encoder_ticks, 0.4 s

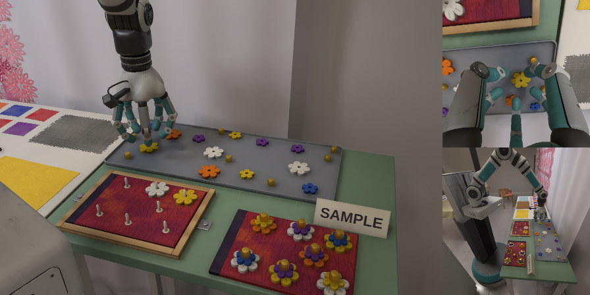R joints -29 41 102 0 38 -23, 531 263 57, 0 -1 -100, 61 80 -1, 51, tips 0 -33 146, 32 -10 146, 20 27 146, -20 27 146, -32 -10 146. Torso joints 696. Base. Camera 65 -366 491, 63 56 -53, 65 -76 -3
1716,2509,3205,2045,2480,1783,51,0,-33,146,32,-10,146,20,27,146,-20,27,146,-32,-10,146,696,0,0,2048

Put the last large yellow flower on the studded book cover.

1709,2547,3166,2050,2477,1818,51,0,-33,146,32,-10,146,20,27,146,-20,27,146,-32,-10,146,696,0,0,2048
